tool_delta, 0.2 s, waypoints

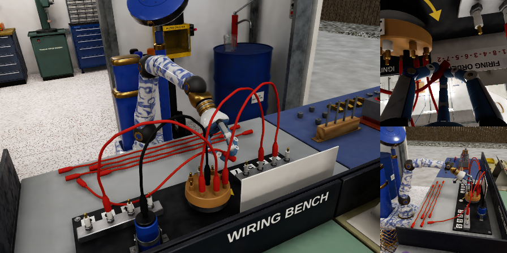R 98 447 702, 38 58 -72, 86 -50 4, 9, tips 0 -18 147, 1 8 141, -10 5 144. Base. Camera 592, -2 45 89, 100 4 0

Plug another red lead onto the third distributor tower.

R490498497508496483512t500533478i483477478m519479483 B500500500
